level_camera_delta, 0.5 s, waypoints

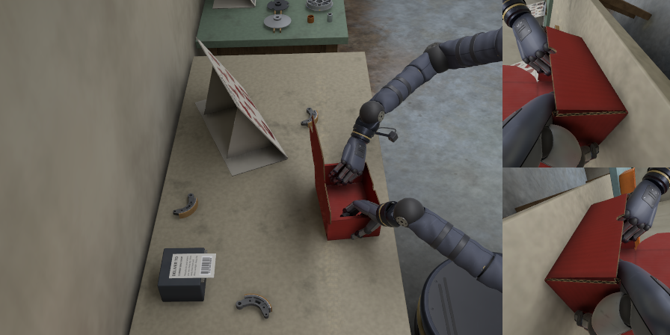R 184 1228 1215, -58 81 1, 0 1 -100, 6, tips 14 34 124, 21 54 125, 5 56 125, -12 59 121, -27 56 109. L 200 1228 1013, -57 81 -9, 15 0 -99, 6, tips 16 -33 124, 21 -53 124, 4 -55 124, -13 -58 121, -28 -58 109. Base. Camera 1251, -5 69 72, 100 7 0

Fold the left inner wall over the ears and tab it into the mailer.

R512502506498515501494t501513496i500498499m500499499r500499500l500499500 L481500507501518501494t499489497i500503499m500501500r500500500l501501500 B500500500
